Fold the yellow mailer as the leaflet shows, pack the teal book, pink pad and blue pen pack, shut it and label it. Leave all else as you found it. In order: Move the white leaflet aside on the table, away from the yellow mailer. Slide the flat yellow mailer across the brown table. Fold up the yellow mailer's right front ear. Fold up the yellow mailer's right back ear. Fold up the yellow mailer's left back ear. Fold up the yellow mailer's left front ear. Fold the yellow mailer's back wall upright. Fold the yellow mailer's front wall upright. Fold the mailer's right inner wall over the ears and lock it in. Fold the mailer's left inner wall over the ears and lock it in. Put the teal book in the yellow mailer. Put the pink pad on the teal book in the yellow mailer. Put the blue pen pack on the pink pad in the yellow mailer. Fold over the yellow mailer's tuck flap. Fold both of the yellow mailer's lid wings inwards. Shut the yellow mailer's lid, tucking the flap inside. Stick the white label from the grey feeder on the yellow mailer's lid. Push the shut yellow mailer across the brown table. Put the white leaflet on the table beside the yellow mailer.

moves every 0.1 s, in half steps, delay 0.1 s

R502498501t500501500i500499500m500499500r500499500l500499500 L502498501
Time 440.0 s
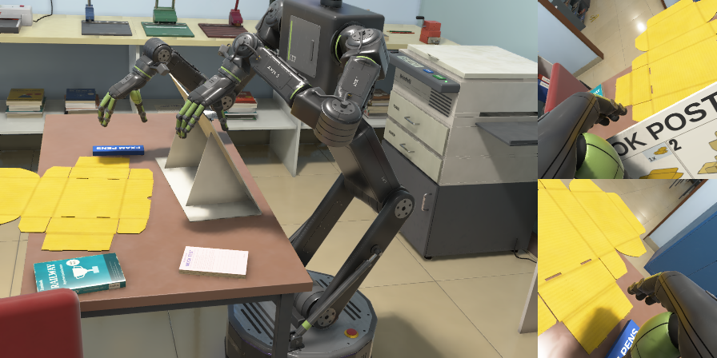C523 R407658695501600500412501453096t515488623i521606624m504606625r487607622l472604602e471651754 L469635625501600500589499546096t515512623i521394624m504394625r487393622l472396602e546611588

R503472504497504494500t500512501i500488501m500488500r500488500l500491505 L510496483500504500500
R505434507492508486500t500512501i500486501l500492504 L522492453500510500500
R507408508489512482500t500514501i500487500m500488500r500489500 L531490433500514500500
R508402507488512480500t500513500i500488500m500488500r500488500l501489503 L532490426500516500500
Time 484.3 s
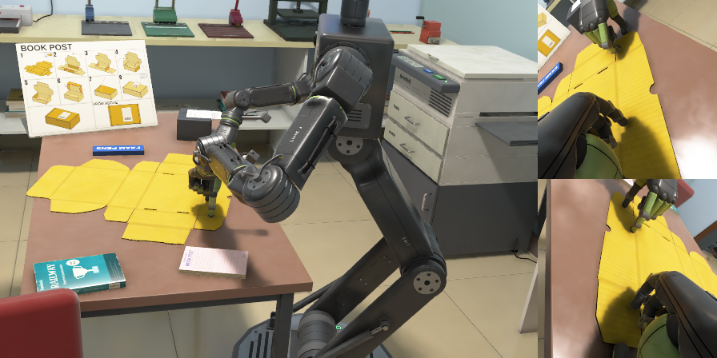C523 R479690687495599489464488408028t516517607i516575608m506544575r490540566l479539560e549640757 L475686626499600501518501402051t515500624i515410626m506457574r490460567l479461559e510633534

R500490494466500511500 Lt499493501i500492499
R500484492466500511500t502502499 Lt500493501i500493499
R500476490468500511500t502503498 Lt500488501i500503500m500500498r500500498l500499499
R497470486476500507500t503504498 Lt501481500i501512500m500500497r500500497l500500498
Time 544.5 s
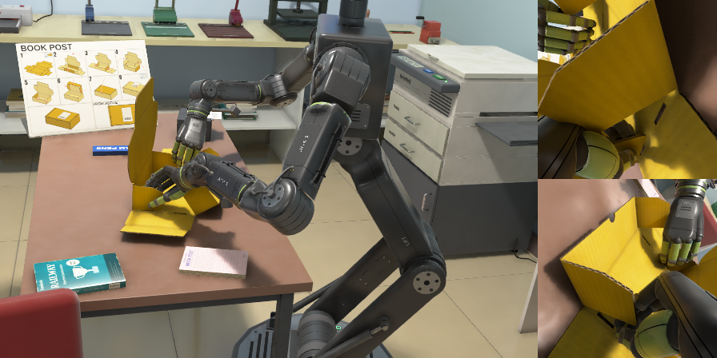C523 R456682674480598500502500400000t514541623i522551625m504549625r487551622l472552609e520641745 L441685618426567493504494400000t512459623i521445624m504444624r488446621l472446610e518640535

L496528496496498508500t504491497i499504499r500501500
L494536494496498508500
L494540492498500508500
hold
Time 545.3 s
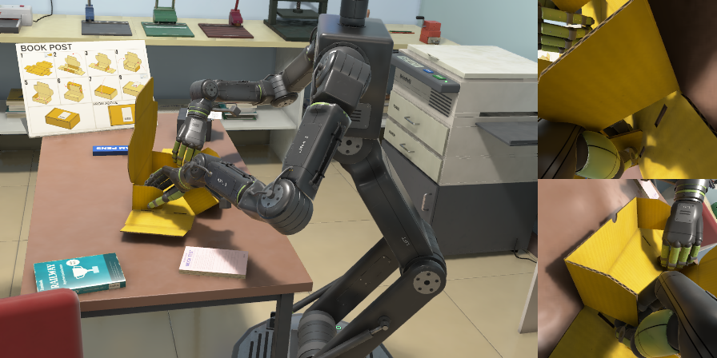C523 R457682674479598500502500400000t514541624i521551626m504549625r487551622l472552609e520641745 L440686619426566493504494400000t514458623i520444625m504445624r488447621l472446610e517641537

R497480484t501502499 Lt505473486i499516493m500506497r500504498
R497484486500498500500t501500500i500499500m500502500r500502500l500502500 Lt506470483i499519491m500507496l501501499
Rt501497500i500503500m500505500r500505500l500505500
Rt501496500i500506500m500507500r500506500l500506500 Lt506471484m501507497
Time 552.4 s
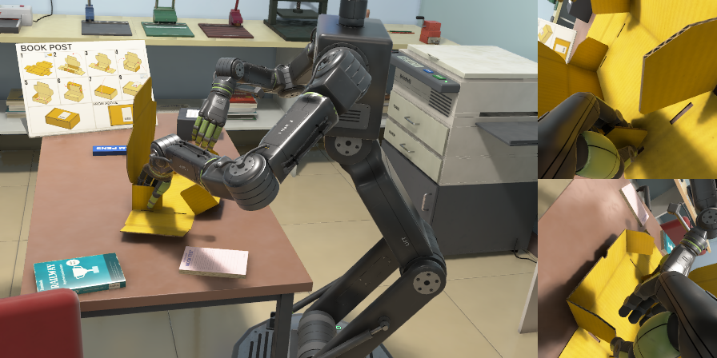C523 R469663674468595499502500400025t515527624i521567625m504567625r487567622l472569609e526636754 L439685618464593499497498400000t514456622i522443626m504445624r488447621l473447609e500628537

R500502500t500501500r500498500l500498500
R502512500t501508498i500496499m500498499
R504524502t500504500i500496500m500496500r500496500l500496500
R504528502t501508498i500496499m500498499
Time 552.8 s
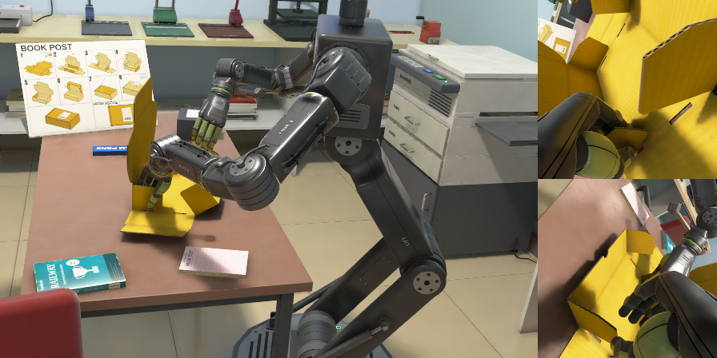C523 R469665674469595499502500400019t515531623i521565625m504566625r487565622l472568609e527637754 L439686618465594499497498400000t514456622i521443626m504445624r488448621l473447609e500628537

R504530502t499500501i500498501m500497501r500496500l501496500
R504530500t500502500i500499500m500499500
R504528500t501511497i500493498m500497499r500496500l500496500
R502516498t500501500i500498500m500499500
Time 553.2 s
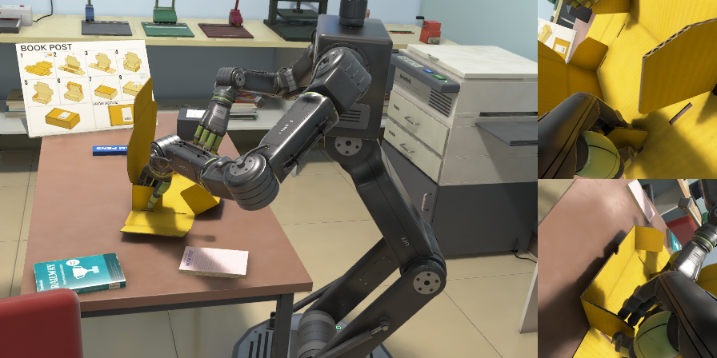C523 R470671675469595499502500400014t515533624i521562625m504563625r487561622l473563610e530638754 L439686618465594499497498400000t514456622i521443626m504445624r488448621l473447609e500628537

R502506496t500508498i500495499m500497500r500496500l500497500
R500498494t501515494i499491497m501495498l500498500
R500498494t502520491i499488495m501493497r500497500l500497500
R500498494t503522489i499486494m500493497
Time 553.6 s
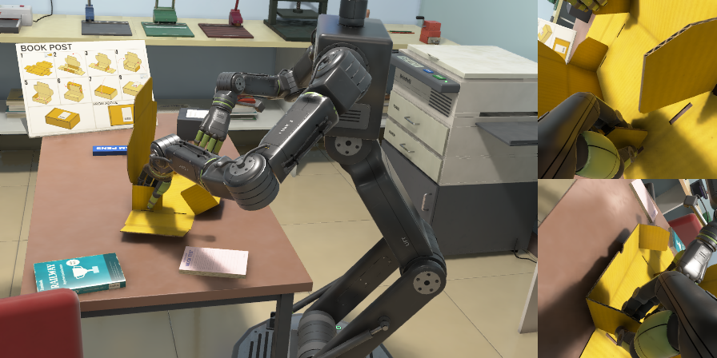C523 R470674674469595499502500400001t516542622i521557624m504559624r487557622l472560610e530639754 L439686618465594499497498400000t514456622i521443626m504445624r488448621l473447609e500628537

Rt503522488i500484493m500494498r501494498
R500496496t503523488i500483493m500494498r501493497l500499500
Rm500494498l500498500
Rt503524487m500494498
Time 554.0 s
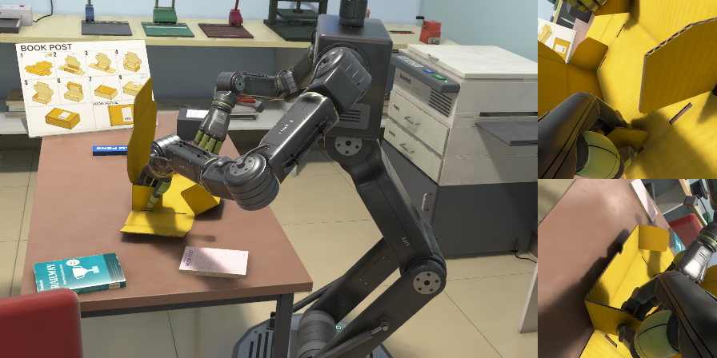C523 R470674673469595499502500400000t516544621i522556624m504556623r487556622l472557610e530639753 L439686618465594499497498400000t514456622i521443626m504445624r488448621l473447609e500628537

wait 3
R502498500
R502498502
R502498502
hold
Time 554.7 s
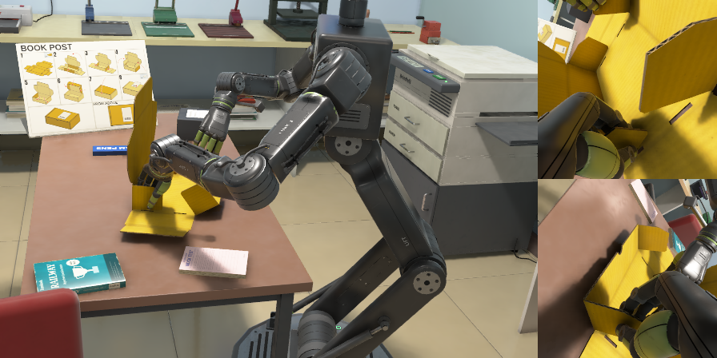C523 R470673673469595499502500400000t516543621i523555624m504556624r487555622l472556609e530639753 L439686618465594499497498400000t514456622i521443626m504445624r488448621l473447609e500628537

hold
R488498500500500498500
R476500501500500494500
R470502501502500494500
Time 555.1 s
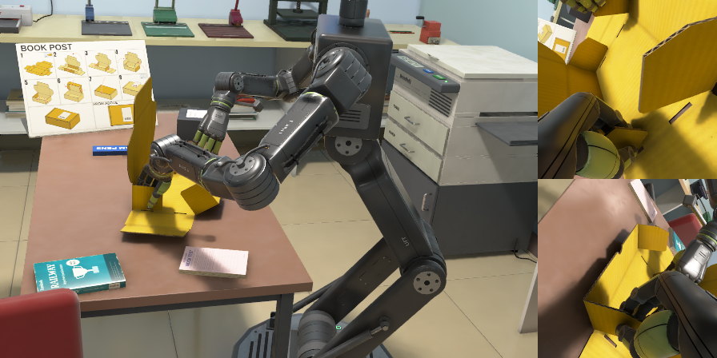C523 R469674674470595499502500400000t516543621i523555624m504556624r487555622l472556609e529639753 L439686618465594499497498400000t514456622i521443626m504445624r488448621l473447609e500628537

R470506499502502494500
R470510499500502494500 Lt502475487m501507496
R472514499500500494500i496484493m501493497
R474520501502500496500
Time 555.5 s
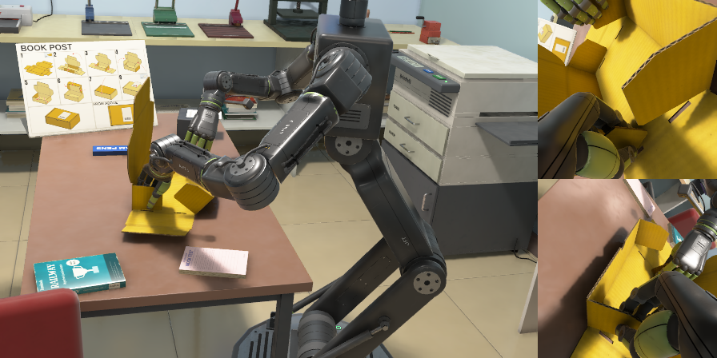C523 R463674673475597499502499400000t516543621i523554624m504556624r487557622l472556609e524640750 L439686618465594499498498400000t514456622i520443626m504445624r488448621l473447609e500628537

R476524501502502496500
R478524501500502496500i503486494m500493496r502493497
R480526501500502496500
R486526501
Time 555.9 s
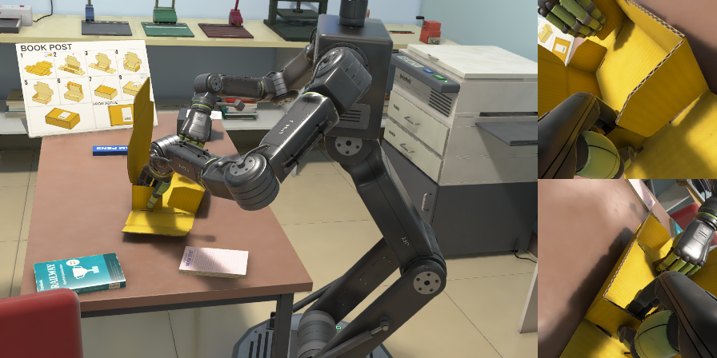C523 R458678674479598499502499400000t515543621i521554624m504556624r488557622l472556609e520640747 L439686618465594499498498400000t514456622i521443626m505445624r488448621l473447609e500628537

R494528500502500498500
hold
hold
R506516502
